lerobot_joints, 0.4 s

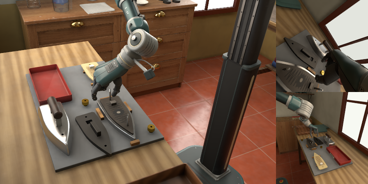R joints 62 23 -103 87 23 -81 89, 544 -71 119, -4 -30 -95, 98 -18 2, 32, tips 15 15 125, 15 80 126, 6 43 75, -10 40 66, -22 39 60. Torso joints 902. Base. Camera 946 622 669, -51 -66 -55, -81 59 5
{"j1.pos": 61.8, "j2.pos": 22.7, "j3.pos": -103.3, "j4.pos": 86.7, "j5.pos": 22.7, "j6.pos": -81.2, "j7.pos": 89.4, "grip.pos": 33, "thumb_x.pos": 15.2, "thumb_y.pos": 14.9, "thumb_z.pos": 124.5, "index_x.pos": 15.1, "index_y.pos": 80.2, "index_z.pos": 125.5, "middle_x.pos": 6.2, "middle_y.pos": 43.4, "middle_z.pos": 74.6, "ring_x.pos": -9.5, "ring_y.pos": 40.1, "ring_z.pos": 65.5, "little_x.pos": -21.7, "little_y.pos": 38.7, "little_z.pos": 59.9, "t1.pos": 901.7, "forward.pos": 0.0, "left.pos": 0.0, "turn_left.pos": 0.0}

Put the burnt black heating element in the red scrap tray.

{"j1.pos": 60.0, "j2.pos": 18.5, "j3.pos": -109.6, "j4.pos": 87.1, "j5.pos": 21.8, "j6.pos": -97.7, "j7.pos": 87.1, "grip.pos": 2, "thumb_x.pos": 15.6, "thumb_y.pos": 30.5, "thumb_z.pos": 122.0, "index_x.pos": 16.2, "index_y.pos": 62.2, "index_z.pos": 122.9, "middle_x.pos": 6.2, "middle_y.pos": 43.3, "middle_z.pos": 72.6, "ring_x.pos": -9.5, "ring_y.pos": 40.1, "ring_z.pos": 64.5, "little_x.pos": -21.1, "little_y.pos": 39.1, "little_z.pos": 58.9, "t1.pos": 901.1, "forward.pos": -0.1, "left.pos": 0.1, "turn_left.pos": 0.0}
